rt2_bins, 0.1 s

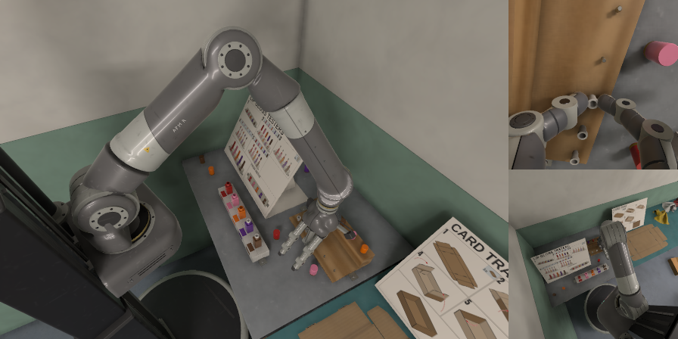R 487 -292 34, -6 0 -100, -99 13 6, 10, tips 0 -18 176, 30 124 157, 0 15 178, -30 124 157. Base. Camera 47 -483 831, 47 51 -72, 71 -70 -3

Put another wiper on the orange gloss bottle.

0 128 128 128 128 128 128 255 128 130 127 128 126 130 128 126 127 128 126 129 128 128 128
